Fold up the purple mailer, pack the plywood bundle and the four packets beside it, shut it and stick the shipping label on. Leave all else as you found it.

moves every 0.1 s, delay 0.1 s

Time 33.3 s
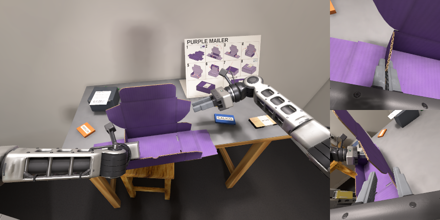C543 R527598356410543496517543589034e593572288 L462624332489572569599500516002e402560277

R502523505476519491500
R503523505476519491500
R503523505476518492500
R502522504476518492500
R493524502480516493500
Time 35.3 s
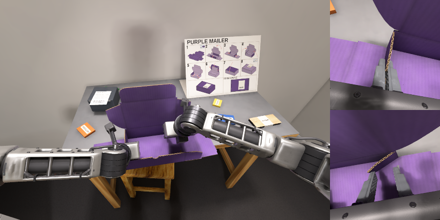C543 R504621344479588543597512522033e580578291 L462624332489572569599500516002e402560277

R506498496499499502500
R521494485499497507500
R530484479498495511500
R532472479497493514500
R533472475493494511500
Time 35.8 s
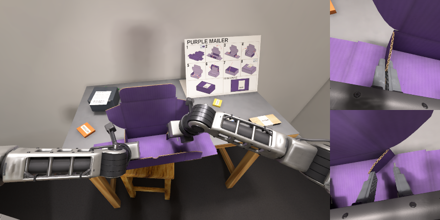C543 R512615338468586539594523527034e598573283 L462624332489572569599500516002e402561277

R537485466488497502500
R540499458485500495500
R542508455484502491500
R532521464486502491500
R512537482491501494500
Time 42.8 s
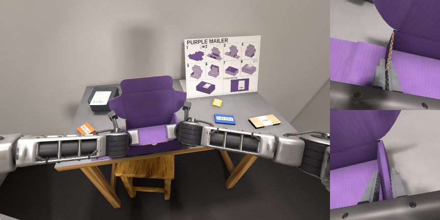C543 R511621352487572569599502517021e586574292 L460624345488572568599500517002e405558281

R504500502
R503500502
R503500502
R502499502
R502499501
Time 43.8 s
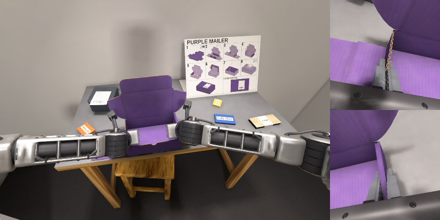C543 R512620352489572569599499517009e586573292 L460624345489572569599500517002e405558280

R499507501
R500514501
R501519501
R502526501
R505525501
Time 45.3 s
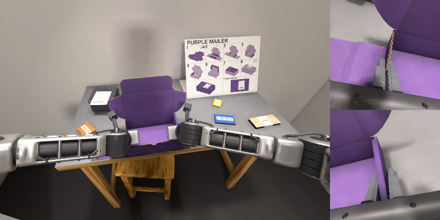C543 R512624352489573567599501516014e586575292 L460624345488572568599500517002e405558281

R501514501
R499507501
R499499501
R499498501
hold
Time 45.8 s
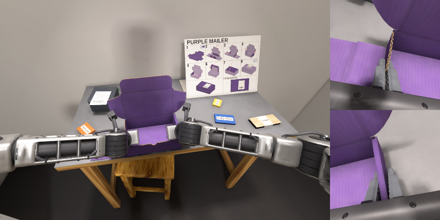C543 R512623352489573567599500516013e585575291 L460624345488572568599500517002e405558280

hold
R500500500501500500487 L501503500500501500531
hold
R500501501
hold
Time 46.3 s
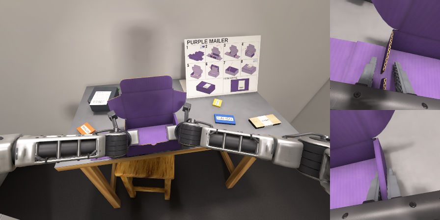C543 R512623352489572568599500516009e586575291 L460625345489572568599500516033e405558280

L500499498
L500485494
R500501501 L501469490
L502461488e490481501
R500501499 L501464484500500499500e489482499
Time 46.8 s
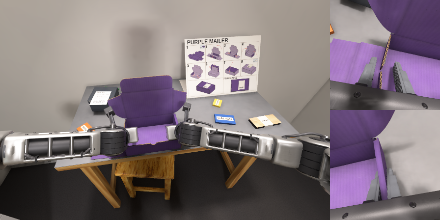C543 R512623352489572568599500516009e586575291 L461613341489572569599500516033e402553280

R501501494e503499499 L492481468501500493500e474493481
R502501488e505499497 L483499450502500486500e460503460
R502501484e506501495 L481509442503500483500e457507448
R502501484 L483513445504500481500e461506441
R503501485 L487521456504500479500
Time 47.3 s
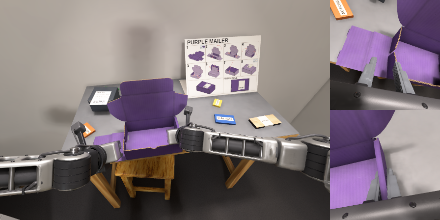C543 R513623346489572568599500516009e588575290 L453611316507569572596475515033e383553259

R502501485 L492530466504500476500
R502501487 L496537476504500475500
R502501488 L498542483504500475500
R502501490 L499546491503501481500e505521483
R501501494 L499547500501501489500
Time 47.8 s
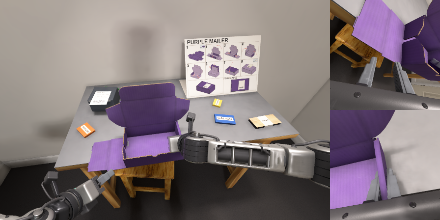C543 R514623339489572568599500516009e590576287 L451632304534555576576436512033e378561237

R501501497 L498534516501500495500
L495516527e509514506
R500501500 L493491523501500496500e500502494
R500501502 L492471510501500490500e491491479
R499501507 L494461507502500488500e490489477
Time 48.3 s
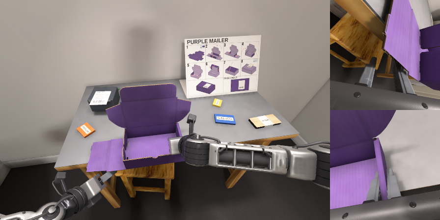C543 R514623338489572568599501515009e590576287 L448635312541550577568428511033e380565234

R499501513 L501459512502500487500e494493483
R498501518 L507461520502500487500e499500492
R498501524 L510464526503500488500e503506500
R497501525 L513469528502500491500e504505511
R499502524 L518473527501500495500e505502522
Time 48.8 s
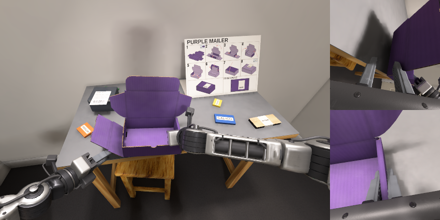C543 R512623348487572568599503516011e588575290 L452616323550538578551415509033e379565233

R499502518 L521481523501500499500e505499528
R498501511 L522490519500500502500
R498501506 L517496518499500508500
R498501502 L512499517498500515500
L509503516496500521500
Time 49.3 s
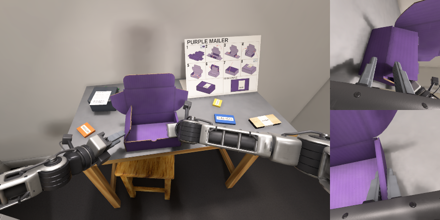C543 R512623355490572569599499515009e585574292 L461610334545543578560421509033e382561251

L505506516495500526500
L502509515495501528500e518477544
L500510514494500528500e522479542
L499511513494500528500e526485538
L500512512495500527500e530489535
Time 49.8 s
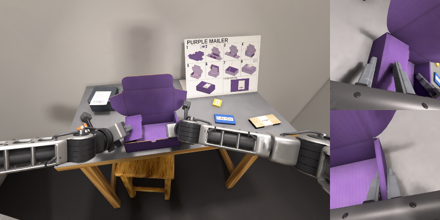C543 R512623354490572569599499515009e585574292 L462613343518566573591460514034e392550273

R497501499 L498514511495499526500e531492531
L497515510496499524500e532496527
L493518508497499519500
L490519507497500513500
L491514504498500507500
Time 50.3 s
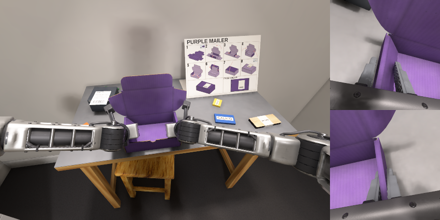C543 R511623354490572568599500515009e584574292 L460620347491572569599498515034e406548285

L495506502
L497503501500499501500
hold
L498502500500499500466
L498503500
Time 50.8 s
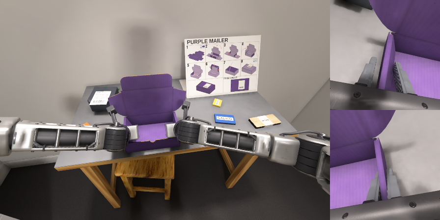C543 R511623354489572568599500515009e584574292 L460621348490572569599500515031e406549285

hold
hold
hold
L496502501
L496501501
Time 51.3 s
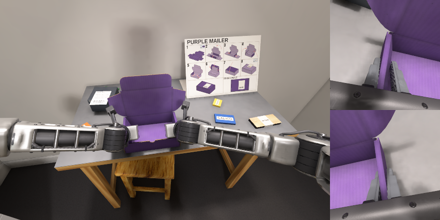C543 R511623354489572568599500515009e584574292 L460621348491572569599498515020e406549285

L496500501
L496499501
L497499501
L498499501
L498499501
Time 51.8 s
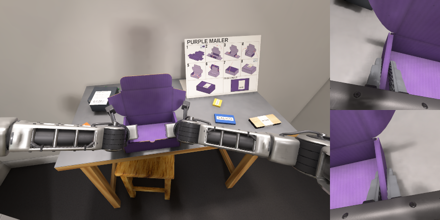C543 R511623354489572568599500515009e584574292 L460621348490572569599499515012e406548285

L499498501
hold
hold
hold
L499507501
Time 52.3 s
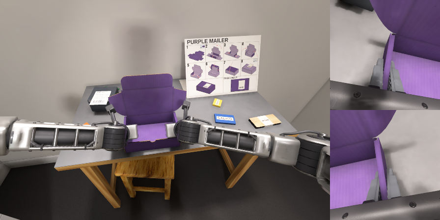C543 R511623354489572568599500515009e585574292 L459620348489572569599500515009e406548285

L499514500
L498519499
L497525499e506511500
L494525498
L492522497
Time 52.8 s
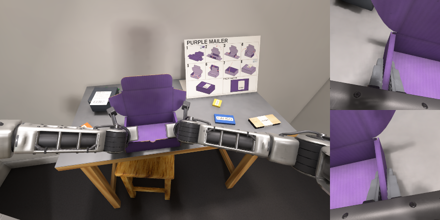C543 R511624355490572568599500515009e584575293 L459623349490570570599499514009e406550285

hold
L492520497
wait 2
L491520497498499501510
L491520497498499501504
L491518498498499501500
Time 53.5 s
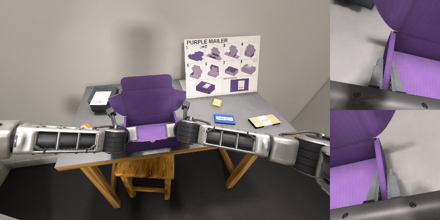C543 R511623355490572569599500515009e584575293 L459624348490571569599499515019e406550285

hold
L494515500
L498514500
L499507501
L500500501
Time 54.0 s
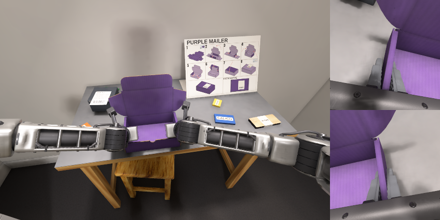C543 R511623355490572568599500515009e584575293 L459624348489574567599500516013e407550285

L500498501
hold
hold
hold
R500501500500499500540 L500501500501500500540
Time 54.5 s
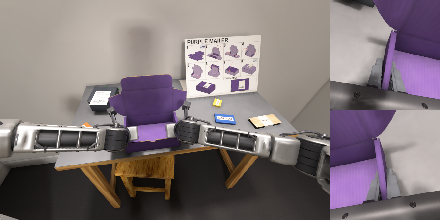C543 R511623354490572568599500515009e585574292 L459623348489572568599500515013e407550285

R500501500500499500540 L500501500500500500540
R500501500500499500540 L500501500500500500538
R500501501501500500524 L500501500
R500501501501500500500
R500501500
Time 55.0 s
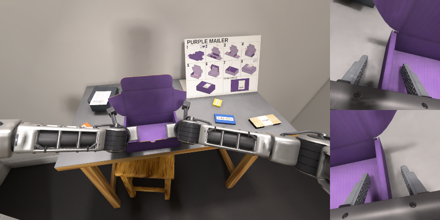C543 R511623354489572569599500515073e585574292 L459623348489572568599500516068e407550285

R501488498500499500500 L500489497
R503464494e510485506 L500466493e491479500
R512452491498495498500 L493455489499497499500e485472497
R526462490494487494500 L482462482496493497500e477475489
R539477493491480490500 L469476479492489496500e472481482
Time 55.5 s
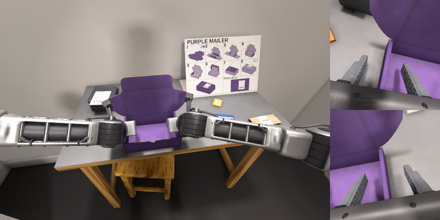C543 R515609351487574566598498522073e594565293 L457610344488573567598499519068e400540282

R547488496488475488500 L458487480489486495500e472485478
R549497502487473487500 L452496489487483493500e476490478
R547502512487472487500 L452503504486481492500e483492484
R544505520487472486500 L453508517485480492500
R542507524487472486500 L454509525485479492500
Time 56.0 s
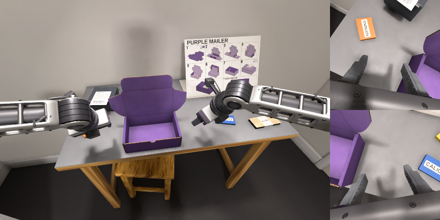C543 R540605353481590539574487566073e608548289 L433605339481588544588495548068e389535274

R539507523487474487500 L457509527485479492500
R535507521488476488500 L462509525486481492500
R534507521489476489500 L467507523489484493500
R537507523489475488500 L480504514494491497500
R538506523489476488500 L493502504498497499500
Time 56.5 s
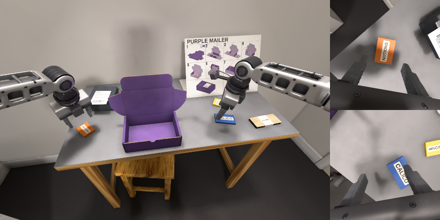C543 R561609365491599509532494595073e598546298 L413609352484598514566499575068e396538280

R526504514493484492500
R510501505
hold
hold
R501524499 L501523501
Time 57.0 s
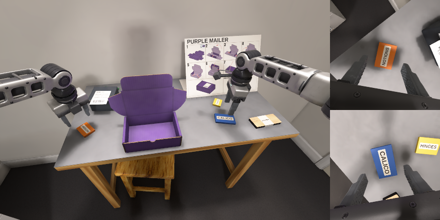C543 R569610370499600500513500599073e592546302 L412610353485598513565500576068e396538280

R501545497 L502544502e513519507
R501544497 L502544501500499501500
R500529498 L501529501
R500515499500499500500 L501515500
R500504500
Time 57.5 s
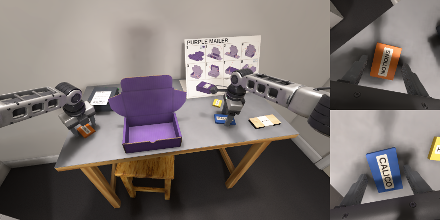C543 R570628369500600500513500599073e588554302 L413628353484598513564500577068e401547282

hold
hold
hold
hold
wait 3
R500500500500500500460 L500499500500500500460
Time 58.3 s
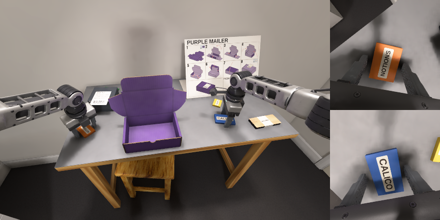C543 R570628369499600500512500599073e588554302 L413628353484598514564500577068e401547282

R500500500500500500460 L500499500500500500460
R500500500500500500460 L500500500500500500460
R500500500500500500490 L500501500500500500490
R499487500500500500490 L501487499500500500490
R496463498500500500490 L501462496500500500490
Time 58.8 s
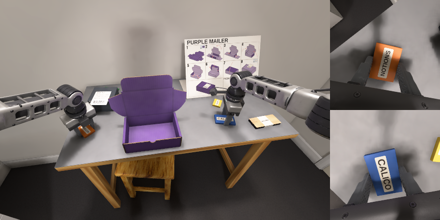C543 R570626369500600500512500599053e589553302 L413626353484598514564500576048e401546282

R486454492500498500500 L503449485
R471463483500495500500e513484497 L508455468e473473480
R458476476500493500500 L512465455e471478474
R451482471499493500500 L513470447e472483470
R447485470499492500500 L511478457e480488476
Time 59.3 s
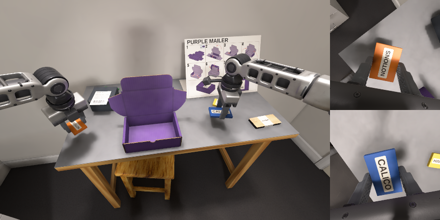C543 R553608359500600500503500600053e595546301 L418603335484598515565499576048e386533270

R446486471500492500500 L505491479e492494490
R445489475500493500500
R443494482499494500500 L500501500
R440497488499494500500
R438501493500495501500
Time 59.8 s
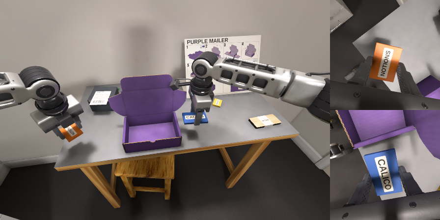C543 R521603347500600500490500600053e582546308 L419600330484598514564500577048e384531267

R442507496500496501500
R449514498500496500500e456505509
R463527498e466510503
R480543499501499501500e479517498
R493548500e488521495
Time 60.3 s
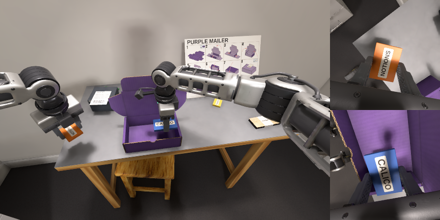C543 R498615346500600500485500599053e561552311 L419600330484598514564500577048e384531267

R499540501
R501526500
hold
R501502500
hold
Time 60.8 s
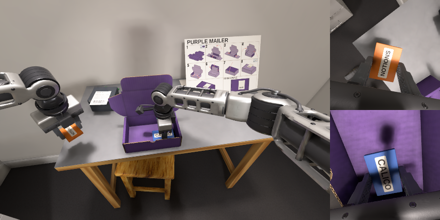C543 R498627346499600500485500599053e559558309 L419600330484598514564500577048e384531267

hold
R500500500500500499512
hold
hold
hold
R500486500
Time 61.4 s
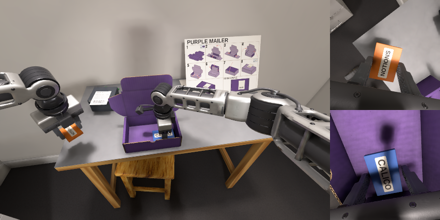C543 R498627346500600500485500599065e558558309 L419600330484598514564500577048e384531267

R500462500
R506451501 L511501502500508500500
R515456501 L531503505500521500500
R530469501 L547504508500528500500
R544482502 L551504509500529500500
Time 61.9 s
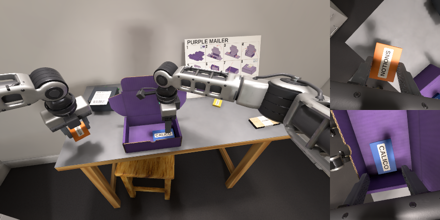C543 R505606346500600501485499599065e568549311 L431601332488598517582500557048e388533272

R553491503e545491490 L553503511500525500500e526501525
R557496504e545492486 L554503514500520500500e531500529
R557497508e540493484 L555502516500515500500e536502530
R555496514 L556502517500512499500e540505527
R553494520 L552507517500510499500e540506523
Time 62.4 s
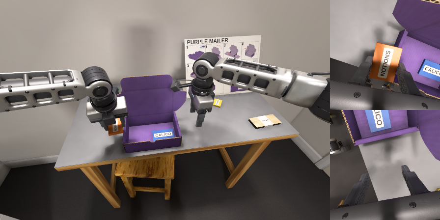C543 R535603350500600501484499599065e590545304 L461603340495598520597500525048e406534288

R551494526499500500500 L543516514500508500500
R539495522 L530529510501505500500
R518497511 L515544505501503499500
L504546501
R499500500 L499538500
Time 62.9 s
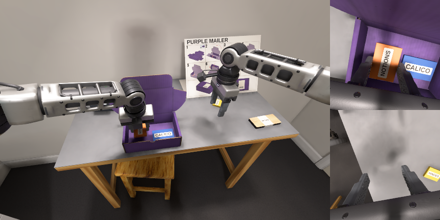C543 R551601359500600500484500599065e595543301 L475620344497598520599500515048e421545293

L499524500
hold
hold
L499500500
hold
L500500500500500501512
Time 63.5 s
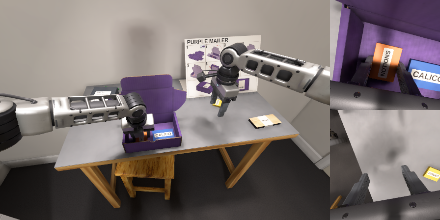C543 R551601358500600500484500599065e595543301 L475626344497598521599499516048e422548292

hold
L500500500500500500500
hold
L500486500e498490502
L500462500e492477502
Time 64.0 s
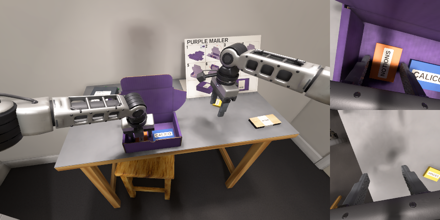C543 R551601358500600500484500599065e595543301 L475624344497598521599500515060e422546293

L494451498499501500500e484472499
L484457495498503500500e478475495
L471470491498506501500
L457483486497509502500
L448492483496510502500
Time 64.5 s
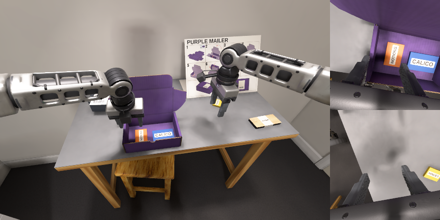C543 R551601358500600500484500599065e595543301 L463605340497598518600502507060e407535288

L444496482495511502500
L444497481495513502500e463492471
L444497480494515502500e465491468
L444497479493517503500e470493469
L444498477493518503500e474495469
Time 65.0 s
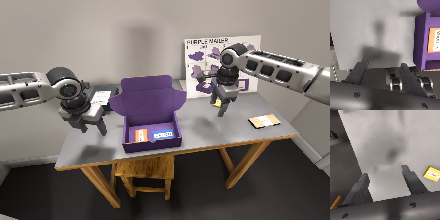C543 R551601359500600500484500599065e595543302 L432603329497600509598505480060e387531271

L445497478493519503500
L445497477493520504500
L444498477493520504500
L444497478493519503500
L457497483494515503500
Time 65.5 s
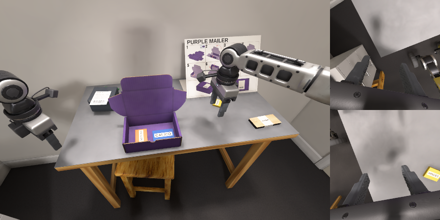C543 R551601359500600500484500599065e595543301 L401601317493600498584505446060e376530253

L480499492
L496500499499502501500
hold
hold
L500500500 B500500501
B500500503
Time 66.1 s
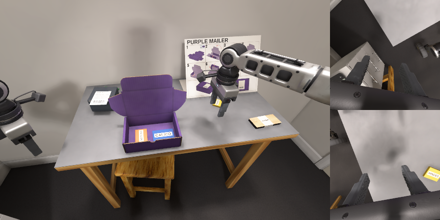C543 R551601358500600500484500599065e595543302 L396601315491599496580505440060e375530251

B500500504
B503500502
B513500500
B527500500
B542500500
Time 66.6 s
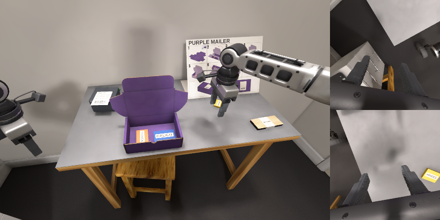C543 R551601359500600500484500599065e594543304 L396600315491599496580505440060e375530254

B551500500
B554500500
B550500500
B540500500
B526500500
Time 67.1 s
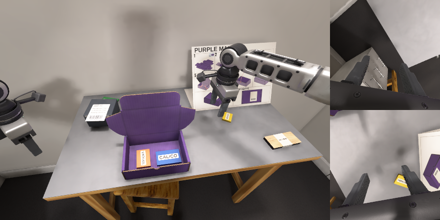C543 R551601358500600499484501599065e595543303 L396601315491599496580505440060e375530253

B510500500
B500500495
B498500484
B499500472
R501501501 L501501502 B500500462
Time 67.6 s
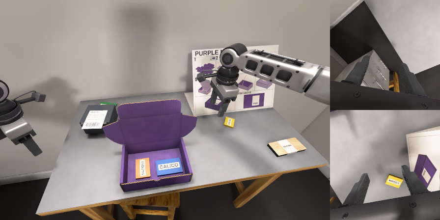C543 R551601359500600500484500599065e596543300 L396601315491599496580505440060e376530253

B501500452
R501500499 B501500443
L501500501 B500500436
B500500430
R501500500 B500500426
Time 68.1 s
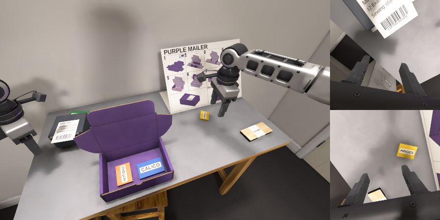C543 R551601358500600500484500599065e598543298 L396601315491599496580505440060e376530255

B500500424
B500500423
B500500424
B500500427
B500500431
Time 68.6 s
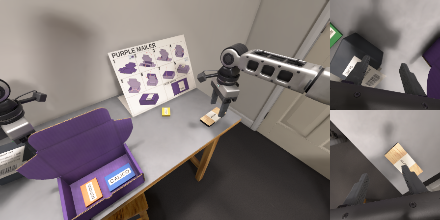C543 R551601358500600500484500599065e597543299 L396601315491599496580505440060e376530255

B500500437
B500500444
B500500453
R499500500 L499500499 B500500463
B500500474
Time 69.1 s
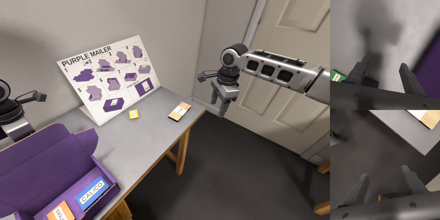C543 R551601358500600500484500599065e596543300 L396601315491599496580505440060e376530253

B500500485
R498500500 L499500499
hold
hold
hold
